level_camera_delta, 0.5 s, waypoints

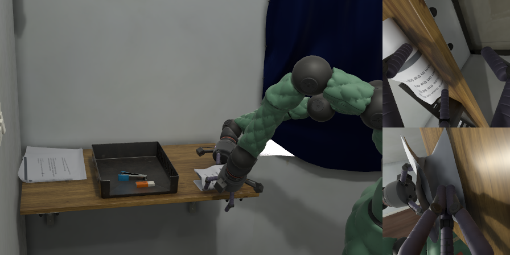R 123 723 1720, -24 45 -86, -37 78 51, 2. L 133 742 1614, -19 79 59, 24 62 -75, 102. Camera 1591, 1 30 95, 100 -4 0

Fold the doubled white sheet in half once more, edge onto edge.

R501505499501500499498 L496496514
